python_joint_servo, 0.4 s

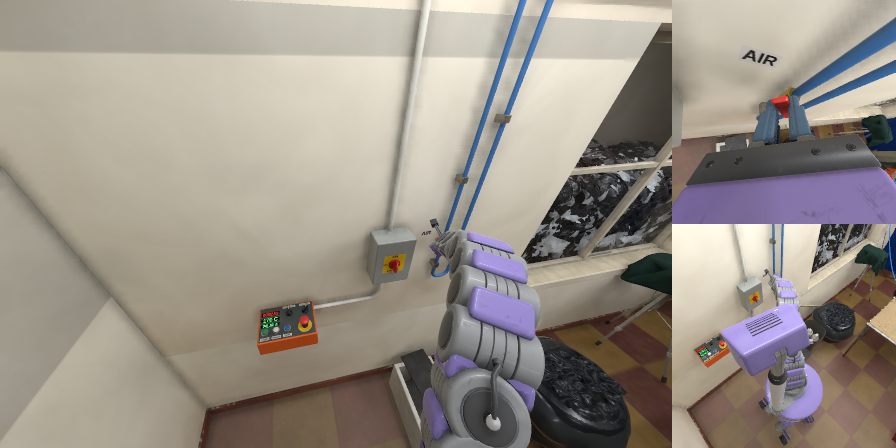R joints 22 16 4 19 28 0 97, 755 -351 1244, 76 -35 -55, 9 -77 63, 18. Torso joints 248. Base. Camera 66 130 1817, 83 -6 -55, -7 -100 0
arm.servo_j([0.379, 0.275, 0.074, 0.334, 0.486, -0.006, 1.697])
arm.gripper.move(0.018)
torso.move(0.248)
base.move(0.000, 0.000, 0.000)

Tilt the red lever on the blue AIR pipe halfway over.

arm.servo_j([0.309, 0.271, 0.115, 0.358, 0.410, -0.066, 1.641])
arm.gripper.move(0.012)
